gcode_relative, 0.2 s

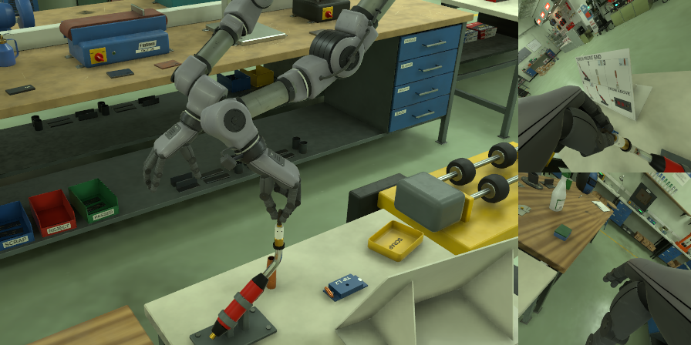R 617 85 984, 0 0 -100, 100 0 0, 96, tips 15 -12 123, 26 105 124, 5 106 125, -16 106 122, -40 102 103. L 508 400 1035, 1 0 -100, 83 -56 1, 0, tips 15 -39 124, 21 -56 126, 5 -51 124, -12 -43 56, -28 -40 51. Camera 1009 1249 1685, -41 -77 -49, -88 47 0

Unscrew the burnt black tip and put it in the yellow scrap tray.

T1 G91 G1 X0.0 Y-0.1 Z0.0
T2 G91 G1 X-0.8 Y-0.1 Z0.3 A0.1 B0.4 C9.1 S0.0
